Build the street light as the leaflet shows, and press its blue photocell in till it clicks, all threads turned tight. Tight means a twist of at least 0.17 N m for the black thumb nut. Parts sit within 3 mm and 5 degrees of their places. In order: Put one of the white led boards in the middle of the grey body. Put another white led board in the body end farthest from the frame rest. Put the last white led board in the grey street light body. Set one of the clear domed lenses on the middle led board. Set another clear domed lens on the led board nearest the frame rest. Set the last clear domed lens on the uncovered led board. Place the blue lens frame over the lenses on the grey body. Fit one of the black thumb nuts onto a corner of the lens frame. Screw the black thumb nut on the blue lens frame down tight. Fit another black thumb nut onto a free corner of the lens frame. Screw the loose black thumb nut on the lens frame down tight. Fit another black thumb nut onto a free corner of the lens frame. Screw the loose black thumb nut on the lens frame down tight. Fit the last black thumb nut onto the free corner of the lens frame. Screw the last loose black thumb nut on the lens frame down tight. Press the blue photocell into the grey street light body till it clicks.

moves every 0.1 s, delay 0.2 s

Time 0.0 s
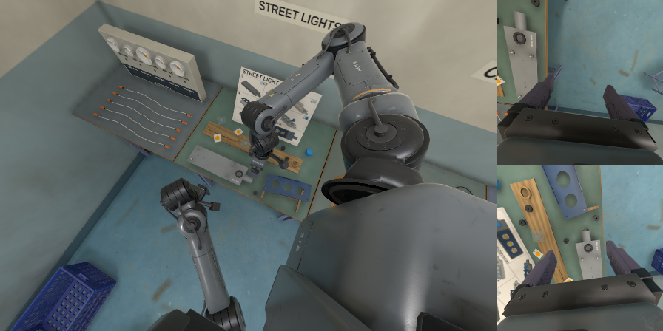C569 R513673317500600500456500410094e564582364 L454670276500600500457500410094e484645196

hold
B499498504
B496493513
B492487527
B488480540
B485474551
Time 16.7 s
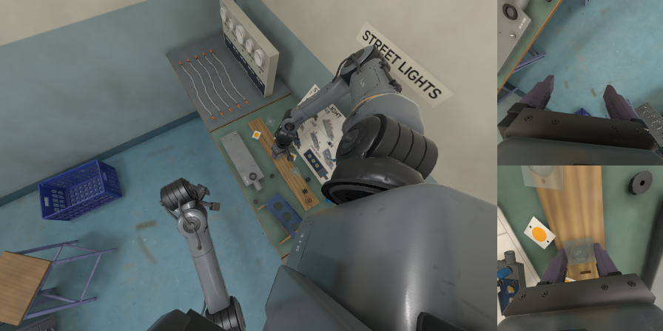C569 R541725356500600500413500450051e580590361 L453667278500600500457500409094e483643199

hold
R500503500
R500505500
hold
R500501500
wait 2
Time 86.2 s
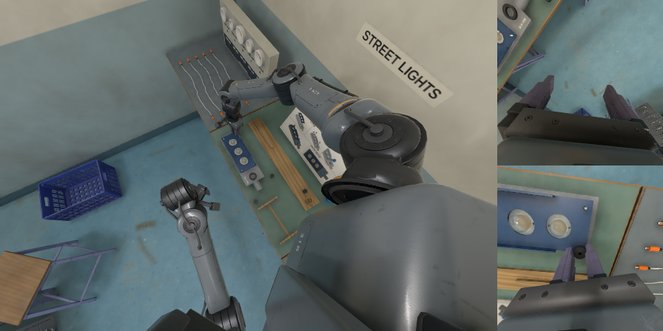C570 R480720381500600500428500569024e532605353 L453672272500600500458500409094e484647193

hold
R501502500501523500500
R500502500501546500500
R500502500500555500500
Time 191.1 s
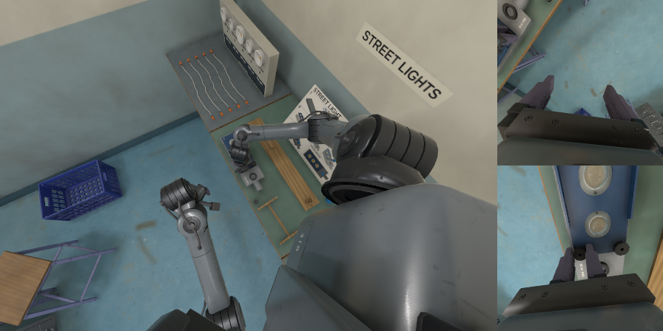C570 R491722325500600500591500542024e563633332 L453672272500600500458500409094e484647193

R500499499500555500500
R499499499500555500500
R499499499499555500500
R499499499499556500500e499515472
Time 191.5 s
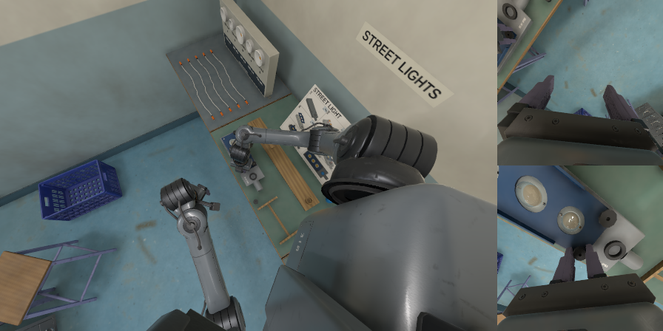C570 R491722325500600500592500461024e565639324 L453672272500600500458500409094e484647193

R499499499499556500500
R499499499499555500500
R499499499499555500500e495513466
R499499499500555500500e493514459
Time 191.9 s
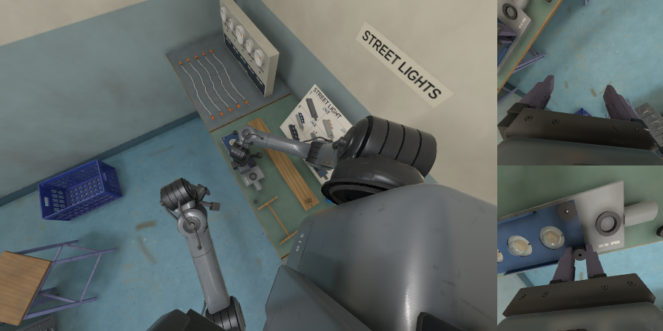C569 R490717331500600500533500405024e564641318 L453667278500600500458500409094e483643199

R498499499500555501500e491514445
R499499499499555501500
R499499499499555500500
R499499499499555500500
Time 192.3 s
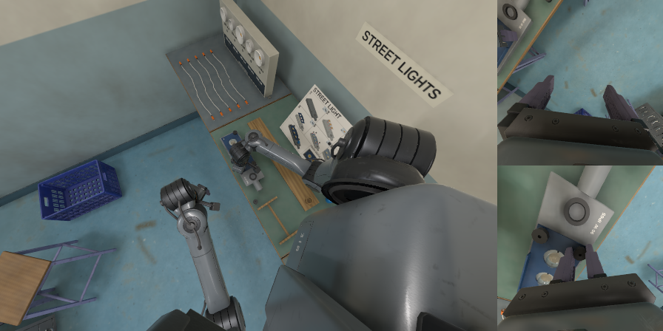C569 R490717331500600500452500412024e561646300 L453667278500600500457500409094e483643199

R499499499499556500500
R499499499499555500500
R499499499499555500500
R499499499500552500500
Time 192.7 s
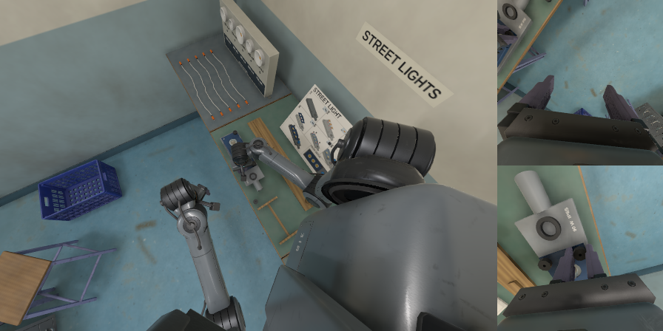C569 R490717331500600500403500477024e561648287 L453667278500600500457500409094e483643199

R499499499500532500500
R499499499499511501500
hold
R499499499500500500500
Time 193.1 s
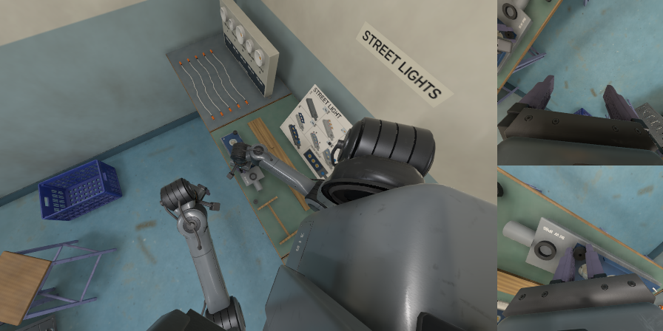C569 R490717331500600500406500535024e562648282 L453667279500600500457500409094e483643199

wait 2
R499499499500500500510
R499499499500499500507
R499499499500497500500
R499499499500493500500
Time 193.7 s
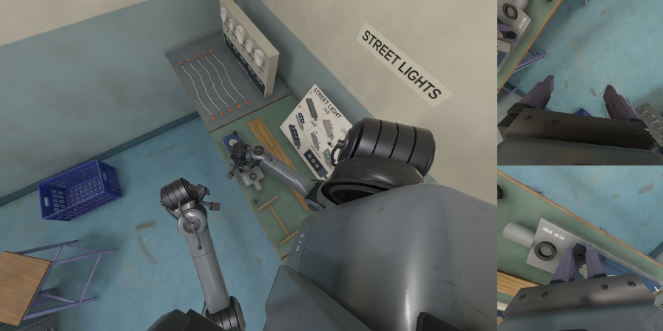C569 R490717331500600500407500536024e562648281 L453667279500600500457500409094e483643199

R499499499500475500500
R500500501500457500500
R500500502500449500500
R500500500500448500500e496500516
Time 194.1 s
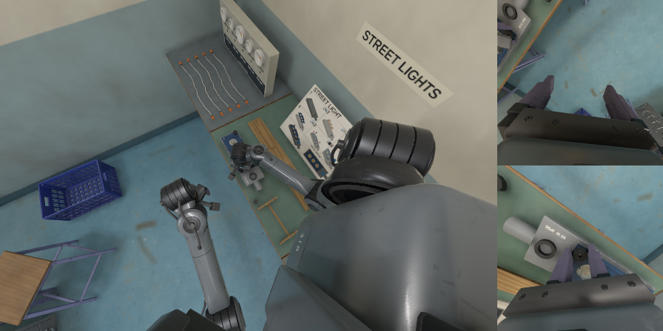C569 R490717331500600500404500527031e562648282 L453667278500600500457500409094e483643199

R500500500500448500500
R500500500500448500500
R500500500500448500500
R500500500500448500500e498498520
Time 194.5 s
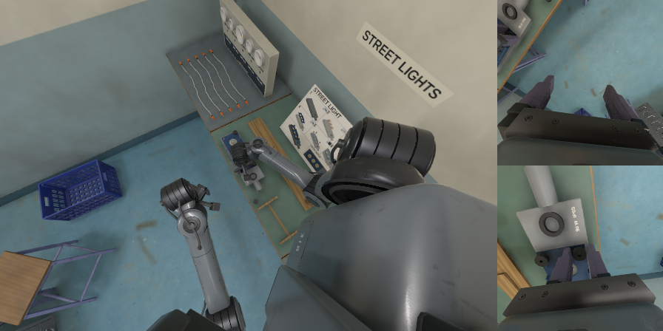C569 R490717331500600500417500444031e561648289 L453667278500600500457500409094e483643199

R500500500499449500500e497499509
R500500500499449500500e497500501
R500500499500448500500e499500499
R500500500501448500500e500500499
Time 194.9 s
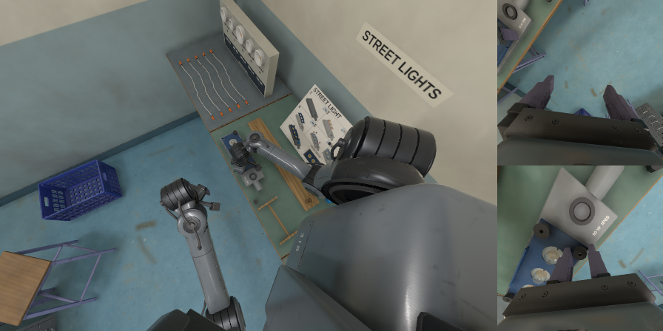C569 R490717331500600500482500402031e561647296 L453667279500600500457500409094e483643199

R500500500500448500500e500500499
R500500500500448500500e500500501
R500500500500448500500e501499504
R500500500500447500500e501500503
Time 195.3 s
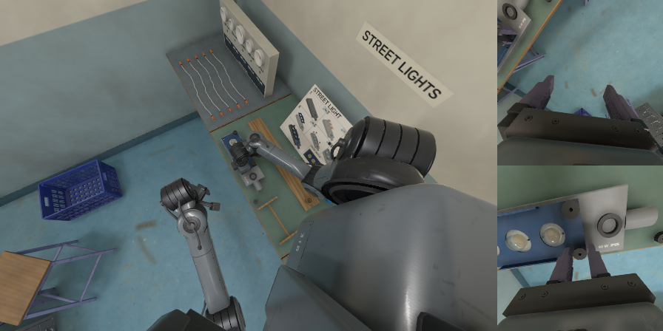C569 R490717331500600500558500418031e560647296 L453667278500600500457500409094e483643199

R500500500500447500500e501500501
R500500500500448500500e501501499
R500500500500448500500e501501499
R500500500500448501500e501501499
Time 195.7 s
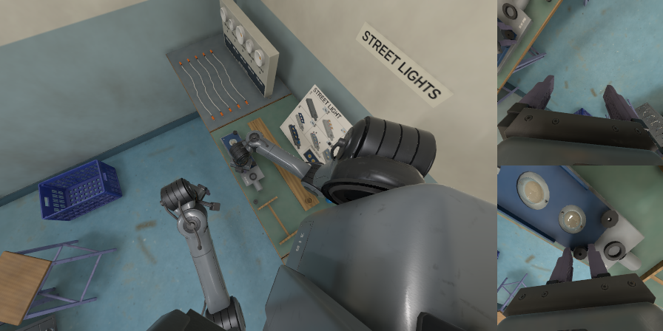C570 R491722325500600500599500485031e561652291 L453672272500600500458500409094e484647193

R500500500500448501500e501501499
R500500500500451500500e501500499
R500500500500469500500
hold
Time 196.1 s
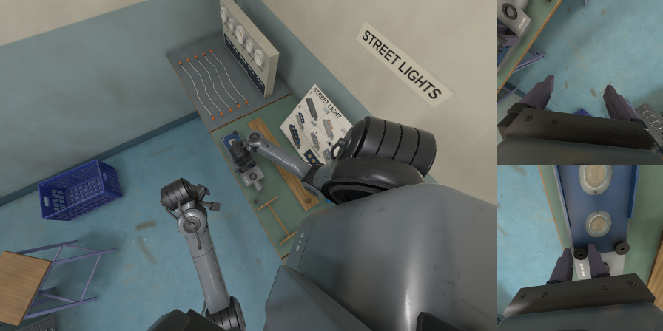C569 R490717331499600500581501559031e560647297 L453667278500600500457500409094e483643199

hold
R500500500500500500500
R500500499500500500489
hold
